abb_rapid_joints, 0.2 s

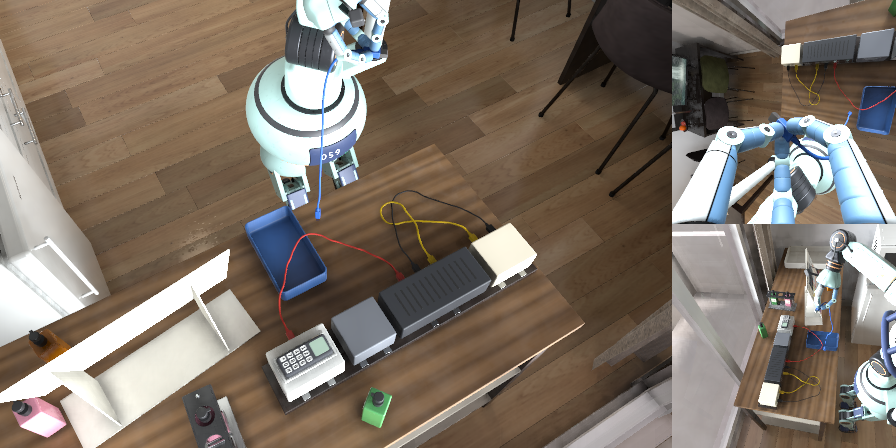R joints 44 -13 85 -142 -107 -93, 304 -73 575, 26 46 -85, -44 -72 -53, 8, tips 0 -9 143, 13 4 145, -13 4 145. Torso joints 280. Base. Camera 882 -468 1190, -44 26 -86, 50 87 0
MoveAbsJ [43.8,-12.6,85.3,-141.9,-107.0,-92.9], vmax, fine, tool0;
g_MoveTo 8.1;
Set_thumb [0.0,-9.0,143.0];
Set_index [13.1,4.3,144.7];
Set_middle [-12.5,4.5,144.6];
Set_torso [280.0];
Set_base [0.0,0.0,0.0];

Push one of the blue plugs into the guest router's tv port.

MoveAbsJ [42.7,-13.0,85.7,-143.4,-106.6,-93.4], vmax, fine, tool0;
g_MoveTo 0.0;
Set_thumb [0.0,-9.3,142.6];
Set_index [4.1,2.9,140.7];
Set_middle [-4.0,2.6,140.8];
Set_base [0.1,0.0,0.0];
